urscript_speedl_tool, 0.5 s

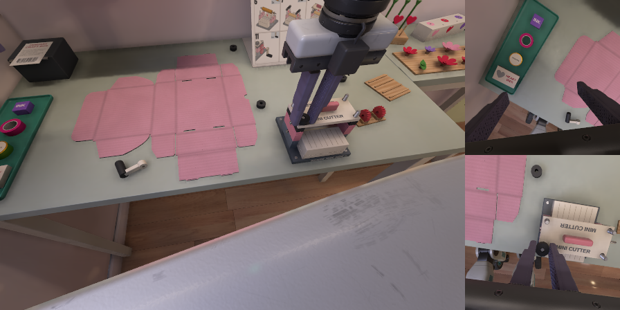R 140 282 273, 0 100 0, 99 0 17, 24. L -443 173 282, 0 100 0, 65 0 76, 128. Base. Head -19 57. Camera 390, 0 84 54, 100 0 0

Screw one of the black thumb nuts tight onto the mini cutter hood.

speedl(in_tool([0.000, 0.001, 0.000, 0.01, -0.01, 2.24]), a=5) # right
rq_move(255) # right
speedl(in_tool([0.000, 0.000, 0.000, 0.00, 0.00, 0.00]), a=5) # left
rq_move(0) # left
set_base([0.000, 0.000, 0.000])
set_head([0.00, 0.00])
